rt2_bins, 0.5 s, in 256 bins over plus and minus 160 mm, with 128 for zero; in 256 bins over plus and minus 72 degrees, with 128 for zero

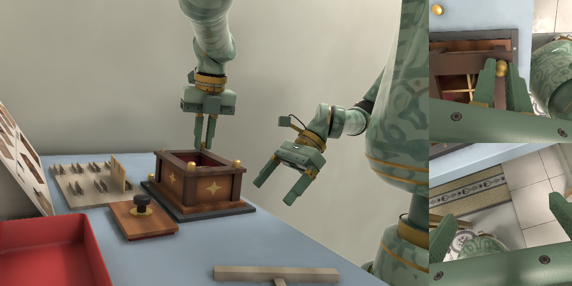R 315 76 10, 37 52 -77, 81 -59 -1, 110. L 466 148 99, 10 -10 -99, -71 -70 0, 13. Base. Camera 100 756 231, 48 -86 -18, -86 -50 9

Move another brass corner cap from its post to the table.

0 128 128 128 128 128 128 0 130 128 137 132 132 128 254 128 128 128
